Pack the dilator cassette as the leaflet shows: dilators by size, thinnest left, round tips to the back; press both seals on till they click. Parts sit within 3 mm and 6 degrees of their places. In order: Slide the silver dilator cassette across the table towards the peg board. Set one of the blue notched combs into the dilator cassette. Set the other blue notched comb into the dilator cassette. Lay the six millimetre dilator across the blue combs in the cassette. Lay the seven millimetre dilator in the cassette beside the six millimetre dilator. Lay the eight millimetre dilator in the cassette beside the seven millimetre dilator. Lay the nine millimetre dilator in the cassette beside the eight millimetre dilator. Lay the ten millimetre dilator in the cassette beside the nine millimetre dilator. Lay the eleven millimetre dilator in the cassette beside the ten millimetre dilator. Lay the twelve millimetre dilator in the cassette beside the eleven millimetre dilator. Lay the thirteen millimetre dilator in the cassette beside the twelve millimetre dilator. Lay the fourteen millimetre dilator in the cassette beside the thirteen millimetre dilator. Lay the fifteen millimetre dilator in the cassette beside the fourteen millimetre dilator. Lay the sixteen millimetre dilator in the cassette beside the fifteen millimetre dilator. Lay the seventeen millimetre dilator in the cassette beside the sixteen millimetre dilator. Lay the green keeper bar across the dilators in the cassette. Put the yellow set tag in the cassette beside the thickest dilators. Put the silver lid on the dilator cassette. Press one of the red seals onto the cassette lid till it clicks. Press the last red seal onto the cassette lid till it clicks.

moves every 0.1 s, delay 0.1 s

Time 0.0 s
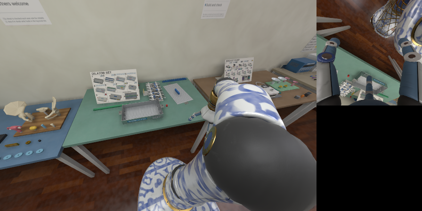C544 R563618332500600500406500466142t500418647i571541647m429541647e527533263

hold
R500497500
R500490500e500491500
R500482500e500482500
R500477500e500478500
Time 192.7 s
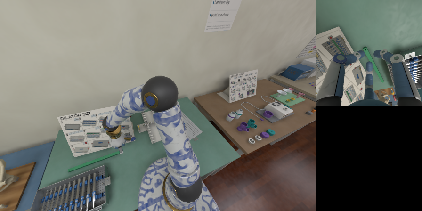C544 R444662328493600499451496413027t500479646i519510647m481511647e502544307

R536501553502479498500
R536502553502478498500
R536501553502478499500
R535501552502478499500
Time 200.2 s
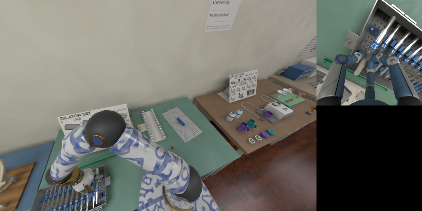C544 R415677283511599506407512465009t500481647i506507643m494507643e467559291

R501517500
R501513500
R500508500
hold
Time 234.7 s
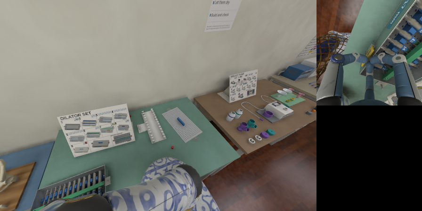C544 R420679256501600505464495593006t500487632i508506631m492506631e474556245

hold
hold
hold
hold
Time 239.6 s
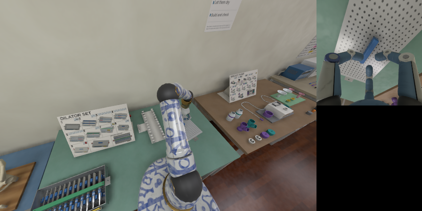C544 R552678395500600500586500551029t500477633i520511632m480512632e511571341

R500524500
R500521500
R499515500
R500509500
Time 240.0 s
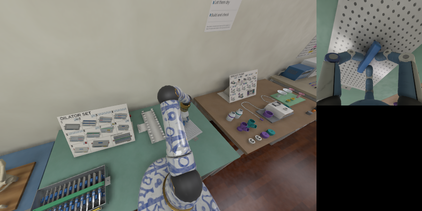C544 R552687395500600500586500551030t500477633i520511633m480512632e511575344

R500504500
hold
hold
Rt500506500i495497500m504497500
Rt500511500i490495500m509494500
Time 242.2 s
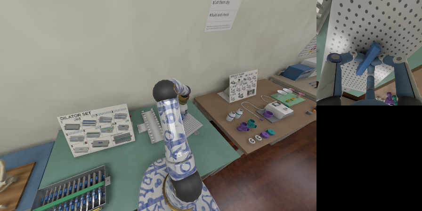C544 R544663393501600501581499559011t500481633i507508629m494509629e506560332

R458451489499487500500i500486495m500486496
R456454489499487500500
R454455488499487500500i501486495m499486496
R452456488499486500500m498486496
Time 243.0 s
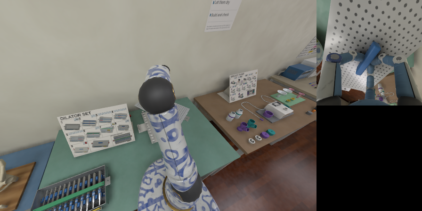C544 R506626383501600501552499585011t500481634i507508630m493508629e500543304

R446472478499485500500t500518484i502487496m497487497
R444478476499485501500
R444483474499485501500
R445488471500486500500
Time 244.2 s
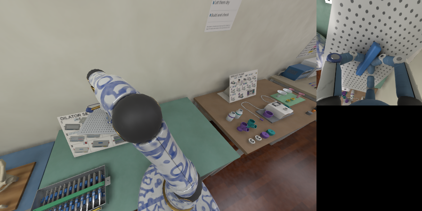C544 R438618346501600501496499600011t500481633i507509629m493509628e490541284

R456522463500492501500t500518488i489489488m510489489
R457524462499493501500
R458525462499493501500
R459525463500493501500
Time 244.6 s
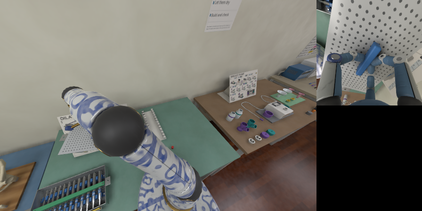C544 R419627330500600501484499599011t500482633i506509629m494509628e481546280

R459527463500493501500
R459528463500494500500
R460529463500495501500
R460530463499495501500t500517488i490489489e472528488
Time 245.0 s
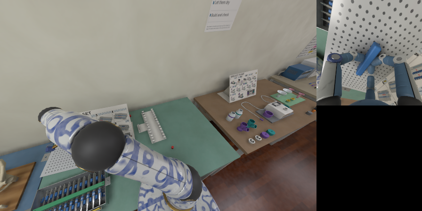C544 R401639314500600501474499597011t500482633i506509629m494509628e469554276

R461532466499495501500
R463535467500495501500
R469536473500496501500
R479533481
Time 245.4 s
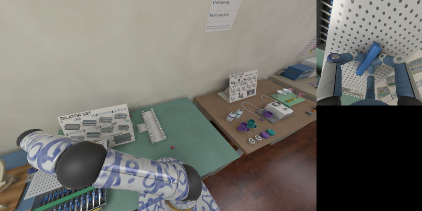C544 R384653299500600501467499594011t500482633i506509629m494509628e457568271

R488526490500499501500
R494518496
R498512499
R500506500
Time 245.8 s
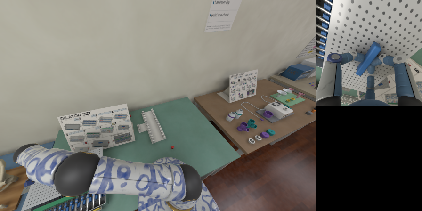C544 R378666293500600501464499593011t500482633i506509629m494509628e451577270

R500503500
R500500500
hold
hold
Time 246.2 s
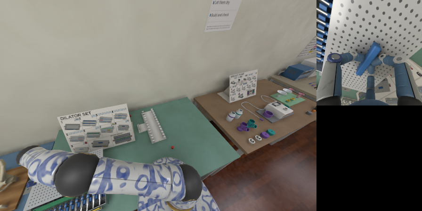C544 R377668293500600501465499593011t500482633i506509629m494509628e451578270

hold
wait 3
R505499488
R510500476
R514499468
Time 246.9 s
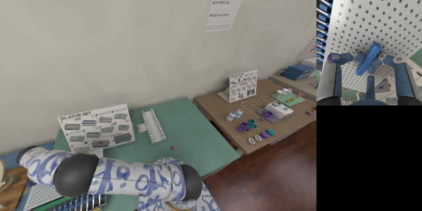C544 R378668291500600501465499594011t500482633i506509629m494509628e451577269

R514499467500500499500
R513499467m509489490
R512500469
R510501477
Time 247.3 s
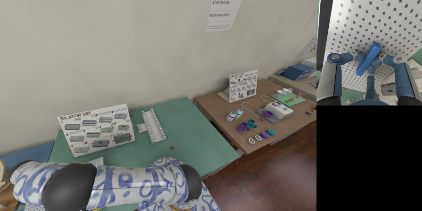C544 R383669277500600501464499593011t500482633i506509629m494509628e455572261

R507502485
R503503493
R501503497
hold
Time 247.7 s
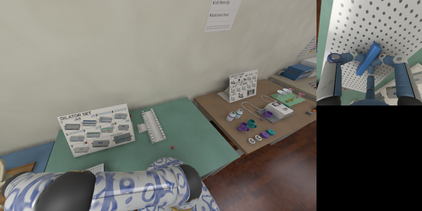C544 R386670270500600501465499594011t500482633i506509629m494509628e457570257

R501499500
hold
hold
hold
R501501500e499503496
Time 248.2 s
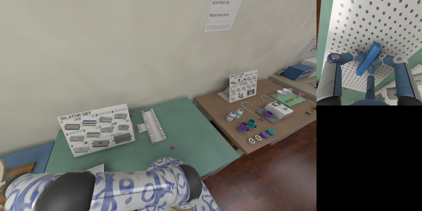C544 R386671270500600501465499593011t500482633i506509629m494509628e457570257

R501503500e499503496
R500503500
R500503501
R501503501
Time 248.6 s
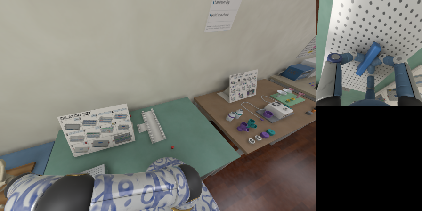C544 R386673270500600501464499593011t500482633i506509629m494509628e456571256

R501503500
R500503500
R500503500
R500503500
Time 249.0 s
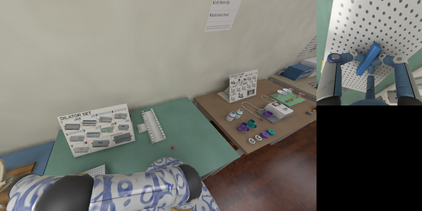C544 R386675270500600501465499593011t500482633i506509629m494509628e456572256

R501503500
R500498500
hold
hold
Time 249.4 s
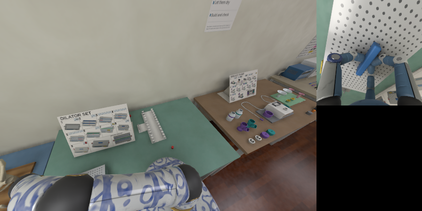C544 R386676270500600501464499593011t500482633i506509629m494509628e456573256

R501498500
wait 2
R501500500t500516489i491491491m509491491
Rt500507495i496495496m504495496
Rt500499500i500500501m500500501
Ri501500500m499500500
Rt500498500i502501500m498501500
Rt500498500i502501500m498501500
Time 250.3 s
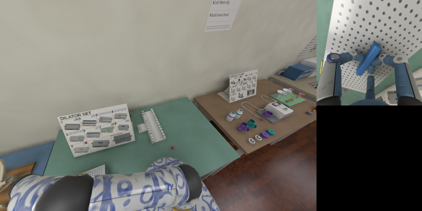C544 R386676270500600501465499593013t500480634i507510629m493510629e455573256

Rt500496499i504502500m496502500
Rm496502500
Rt500499499
Rt500501500i505500502m495500502
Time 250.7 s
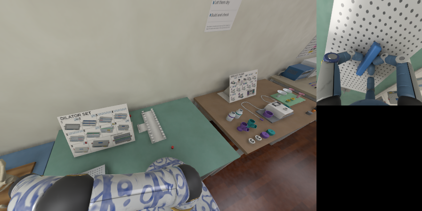C544 R386676270500600501464499593021t500476633i511511629m489511628e455573256

Rt500502500i506500502m495499503
Rt500502500i506499503m495499503
Rm496499502
hold
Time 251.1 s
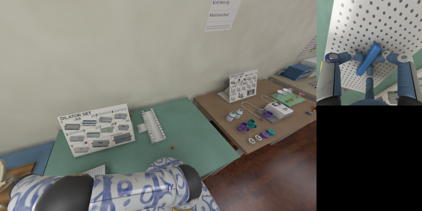C544 R386676270500600501464499593024t500478633i516511631m484511631e455573256

Rm498500501
R500499500
R500490500
R500477500t500499500i502501500m499501500
R502467501t500498500i503501500m498501500
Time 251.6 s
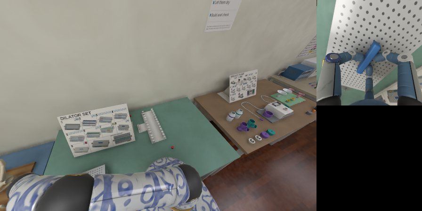C544 R386673270500600501464499593026t500479633i517510632m482511632e456572256

R505462503500498500500
R514466509500495499500
R525474516499492499500
R539486524498487499500
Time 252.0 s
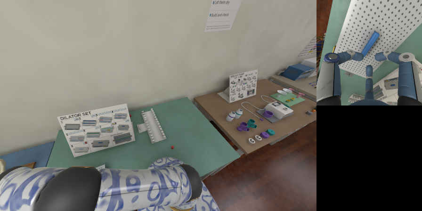C544 R391659272500600501460500592030t500477633i520511632m480512632e462564258

R549496531498483499500
R555502534498482499500
R557505535498482499500e527476520
R557506534497481499500e526481519
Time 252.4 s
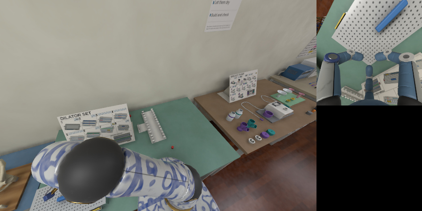C544 R411657285501600498439502579030t500477633i520511632m480512632e474551266

R556506534497481499500e525484521
R556506535497481499500
R556506535498481499500
R556506534498482499500
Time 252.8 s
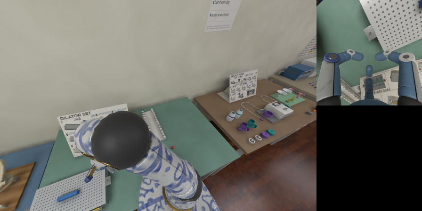C544 R435660299502600493420505559030t500477633i520511632m480512632e485543275

R556506534497482499500
R557506534497481500500
R557506534497481500500
R558506532497481500500
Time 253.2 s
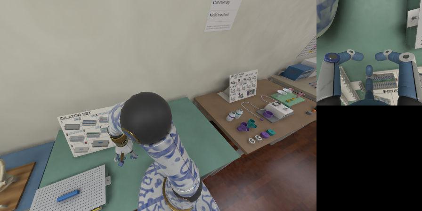C544 R460663313503599490407506535030t500477633i520511632m480512632e495539283

R559506531497481500500
R560506530497481500500
R560506529497482501500e510501517
R561506526497482501500
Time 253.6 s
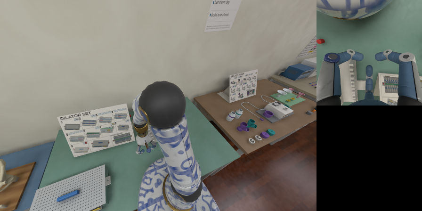C544 R485665326505599486400506508030t500477633i520511632m480512632e503538291

R562507523497481501500
R564508520497481501500
R564510516497481501500
R555515511498484501500
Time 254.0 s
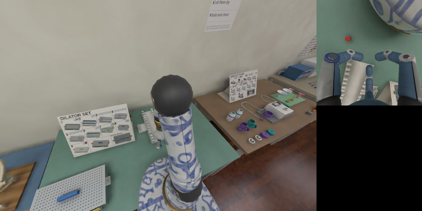C544 R511668335505598482402502480030t500477633i520511632m480512632e508539300

R542520507498488500500
R526521503499493499500
R513518502500496499500
R505513500
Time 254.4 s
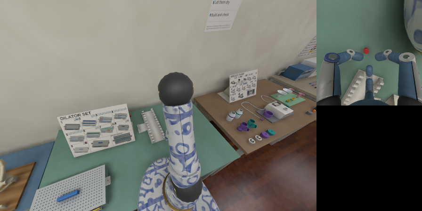C544 R526676337507598481406500466030t500477633i520511632m480512632e512543311

R502509500
hold
R500501500
hold
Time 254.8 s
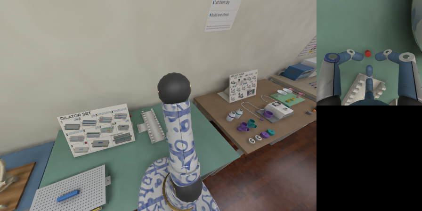C544 R527679337508598481406501465030t500477633i520511632m480512632e512545315

hold
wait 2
R501510500499500501500
R501520500
R501522501
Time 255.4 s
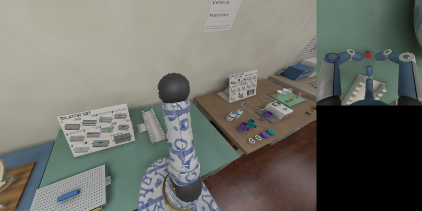C544 R527682337507598480406500465030t500477633i520511632m480512632e512546317

R500518500e497513516
R500512500e497509511
R500507500
R500504500
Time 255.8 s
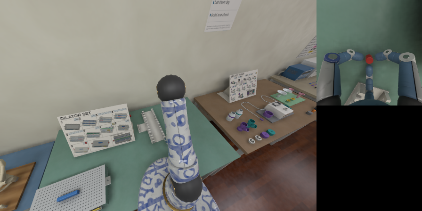C544 R528689337507598480406500465030t500477633i520511632m480512632e511552324

hold
hold
Rt500504500i498499500m502499500
Rt500510500i493496500m507496500
Rt500512500i490494500m510494500
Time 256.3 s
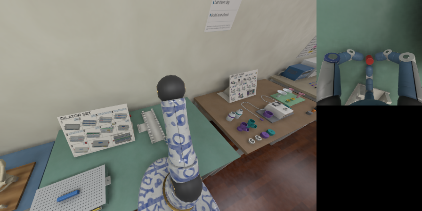C544 R527690337507598480406500465030t500477633i520511632m480511632e511552325

Rt500501499i497499499m502498499
Rt500506495i490494493m510494493
Rt500512490i483490485m517490485
Rt500517488i479488481m521488481
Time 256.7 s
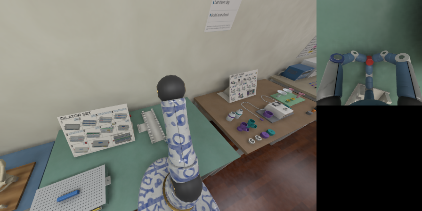C544 R527690337507598480406500465015t500484632i514508632m486507632e511552325

Ri481489484m520489482
hold
hold
R500486500m520488482
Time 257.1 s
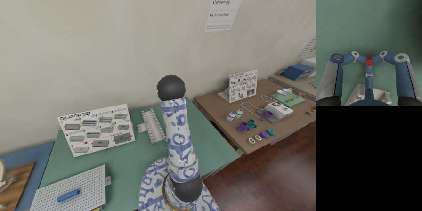C544 R527690337507598480406500465012t500486631i512507630m487507631e511552325

R499472500
R493463499500498500500
R484461499500496500500
R469467497500492500500
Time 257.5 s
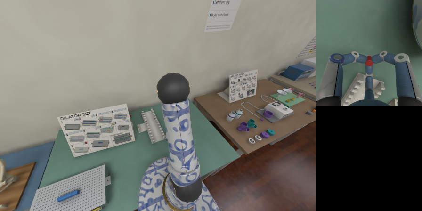C544 R525678337507598481407499463012t500486631i512507630m487507631e511546316

R456477494501488501500
R447484489501485501500
R443488483500484501500
R442491478500483501500
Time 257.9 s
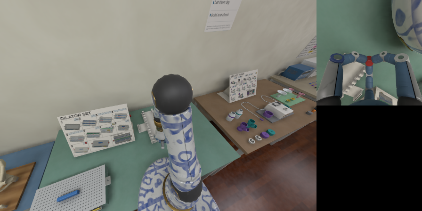C544 R506669334510598484415500447012t500486631i512507630m487507631e509539301

R443492474500483501500i481490485m520488481
R445492470500483501500e487498480
R447493468500483501500
R447494465500483501500
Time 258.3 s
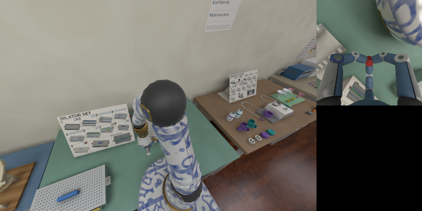C544 R482665323513598488431500428012t500486631i512507630m487507631e503538293

R448494464500483501500
R449494463499483500500
R449495462499484500500
R449495462499484500500
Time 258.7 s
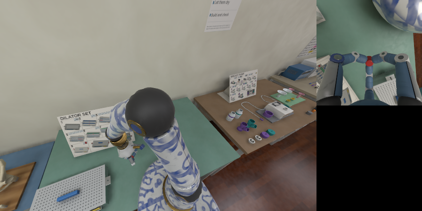C544 R461662308517598492451501413012t500486631i512507630m487507631e497539287

R450495462499484500500
R451497463498484500500e473511490
R454500466498485500500
R464508473499488500500
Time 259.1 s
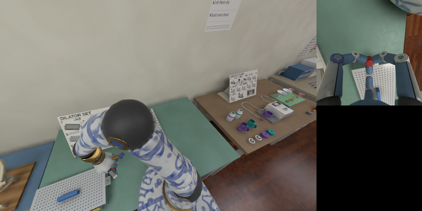C544 R439661292519598495473501404012t500486631i512507630m487507631e486543283

R477515482499492500500
R488517491499496501500
R495514497
R499510499
